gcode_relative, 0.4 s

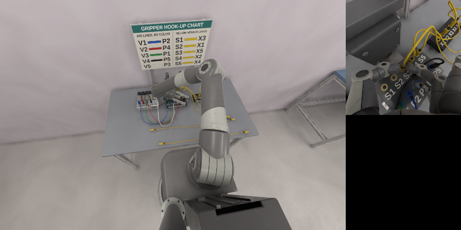R 719 14 918, 43 -53 -73, -75 -66 4, 13, tips 0 -20 157, 30 126 156, 0 16 159, -30 126 156. Base. Camera 7 146 1762, 51 -8 -86, -15 -99 0

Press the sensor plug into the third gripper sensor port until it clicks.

G91 G1 X-0.2 Y0.1 Z0.5 A0.0 B0.0 C0.0 S27.5
M100 (thumb) 0.0 2.3 -0.2
M100 (middle) 0.0 0.2 0.5
